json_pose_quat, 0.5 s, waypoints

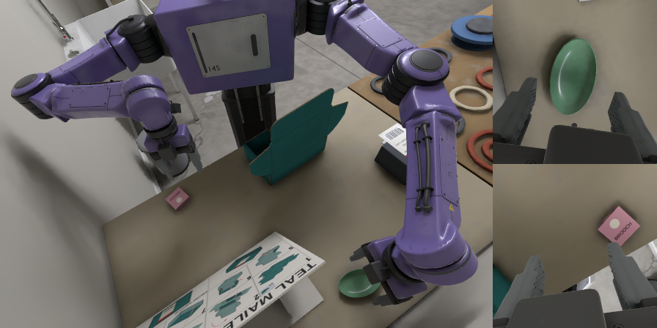R 398 -153 162, 19 2 -98, 11 -99 0, 69. L 659 257 58, 4 -19 -98, -97 -25 1, 78. Base. Camera 728 80 653, -55 -12 -83, 2 99 -15
{"right": {"position": [0.398, -0.153, 0.162], "rotation": [0.004, -0.994, -0.057, -0.095], "gripper": 0.069}, "left": {"position": [0.659, 0.257, 0.058], "rotation": [0.062, 0.787, -0.610, 0.076], "gripper": 0.078}, "base": [0.000, 0.000, 0.000]}

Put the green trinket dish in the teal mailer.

{"right": {"rotation": [0.005, -0.994, -0.056, -0.096]}, "left": {"position": [0.664, 0.247, 0.039], "rotation": [0.059, 0.784, -0.614, 0.073]}}
